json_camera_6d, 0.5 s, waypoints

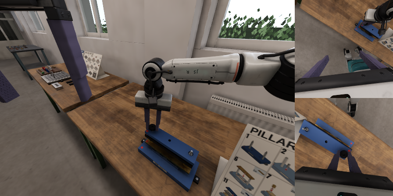R 23 127 473, 0 83 55, -97 -13 19, 31. L -183 -8 192, 0 84 55, 100 -1 2, 128. Base. Camera 528, 0 -84 -55
{"right": {"position": [0.023, 0.127, 0.473], "rotation": [-0.233, 0.538, -0.810, -0.973, -0.127, 0.195], "gripper": 0.031}, "left": {"position": [-0.183, -0.008, 0.192], "rotation": [-0.019, -0.550, 0.835, 1.000, -0.011, 0.016], "gripper": 0.128}, "base": [0.000, 0.000, 0.000]}

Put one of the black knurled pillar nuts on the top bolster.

{"right": {"position": [0.024, 0.128, 0.474], "rotation": [-0.983, 0.098, -0.152, -0.181, -0.542, 0.821], "gripper": 0.001}, "left": {"position": [-0.183, -0.009, 0.193], "rotation": [-0.019, -0.549, 0.835, 1.000, -0.011, 0.016], "gripper": 0.128}, "base": [0.000, 0.000, 0.000]}
